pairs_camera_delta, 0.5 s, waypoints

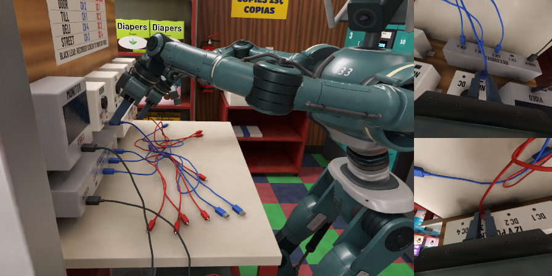R -258 -89 1150, -60 75 28, 5 38 -92, 11. L -229 -52 741, -60 75 28, 6 40 -92, 14. Base. Camera 456, 4 -92 -38

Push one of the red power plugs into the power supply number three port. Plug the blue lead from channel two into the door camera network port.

R: position x=-9 y=+0 z=+0 rotation rx=+0.0 ry=-0.1 rz=+0.1 grip=-11 | L: position x=-10 y=+0 z=+0 rotation rx=+0.0 ry=+0.0 rz=+0.1 grip=-14 | base forward=+0 left=+0 turn_left=+0.0
